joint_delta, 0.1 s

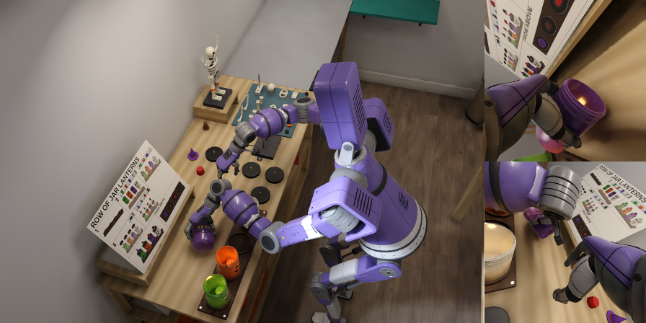R joints 86 34 -66 97 63 -62 7, 547 -36 153, 0 0 -100, 65 76 0, 34, tips 15 13 124, 16 80 126, 7 44 74, -10 40 66. L joints 61 6 -31 74 154 100 -144, 573 213 67, -26 47 -85, -88 -48 0, 76, tips 15 1 125, 21 -89 126, 5 -90 125, -13 -89 121. Torso joints 437. Base. Camera 54 939 1552, 26 -59 -77, -94 -34 -6

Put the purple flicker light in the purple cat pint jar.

R496531506509521508478500t500500500i500500500m500500500r500500500 L509492486475487504497485t498482501i499510500m500505500r501504500 B500500500
